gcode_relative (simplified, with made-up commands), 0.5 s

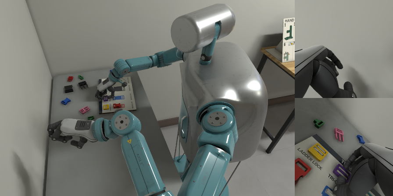R 542 -254 7, 0 0 -100, 98 20 0, 11, tips 18 28 107, 18 64 108, 6 45 63. L 569 261 303, 57 0 -82, -82 0 -57, 23, tips 17 -20 106, 17 -73 107, 7 -43 74. Base. Camera 328 660 852, -2 -74 -67, -100 0 2

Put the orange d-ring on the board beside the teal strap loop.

T1 G91 G1 X-0.1 Y0.1 Z8.5 A0.0 B0.0 C0.0 S28.0
T1 M100 (thumb) -2.3 -12.2 1.2
T1 M100 (index) -2.2 13.0 0.1
T1 M100 (middle) 0.0 -2.1 7.1
T2 G91 G1 X0.0 Y0.0 Z0.0 A0.0 B0.0 C0.0 S23.4
